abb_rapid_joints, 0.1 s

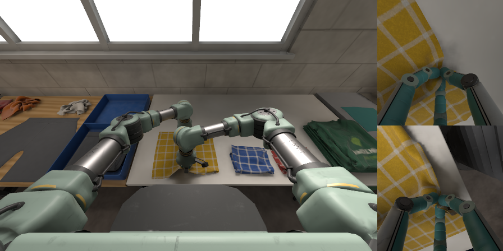R joints 74 12 -103 108 102 -95 6, 359 11 888, -7 0 -100, -52 86 4, 3, tips 0 -11 146, 2 3 146, -12 7 146. L joints 68 4 -89 54 89 -85 -101, 614 23 851, 16 1 -99, 99 1 16, 2, tips 0 7 148, 7 -5 147, -10 -5 147. Torso joints 469. Base. Head 0 49. Camera 106 0 1502, 66 0 -75, 0 -100 0
T_ROB_R: MoveAbsJ [73.6,11.8,-103.0,107.8,101.5,-94.8,6.4], vmax, fine, tool0;
T_ROB_R: g_MoveTo 3.1;
T_ROB_R: Set_thumb [0.0,-11.4,145.7];
T_ROB_R: Set_index [2.1,2.9,146.2];
T_ROB_R: Set_middle [-11.8,6.8,145.9];
T_ROB_L: MoveAbsJ [68.5,4.3,-89.3,54.1,89.3,-84.7,-101.1], vmax, fine, tool0;
T_ROB_L: g_MoveTo 1.9;
T_ROB_L: Set_thumb [0.0,7.3,148.1];
T_ROB_L: Set_index [6.9,-4.9,147.1];
T_ROB_L: Set_middle [-9.9,-5.0,147.2];
Set_torso [468.8];
Set_base [0.0,0.0,0.0];
Set_head [0.0,48.6];

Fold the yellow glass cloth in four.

T_ROB_R: g_MoveTo 21.4;
T_ROB_R: Set_thumb [0.0,10.1,132.2];
T_ROB_R: Set_index [-24.2,-14.1,121.7];
T_ROB_R: Set_middle [15.4,-9.4,125.3];
T_ROB_L: MoveAbsJ [71.0,5.7,-88.7,58.1,91.9,-88.6,-97.9], vmax, fine, tool0;
T_ROB_L: g_MoveTo 32.0;
T_ROB_L: Set_thumb [0.0,-20.3,129.5];
T_ROB_L: Set_index [-23.8,13.2,120.8];
T_ROB_L: Set_middle [21.3,12.2,121.7];
Set_base [0.0,0.1,0.0];
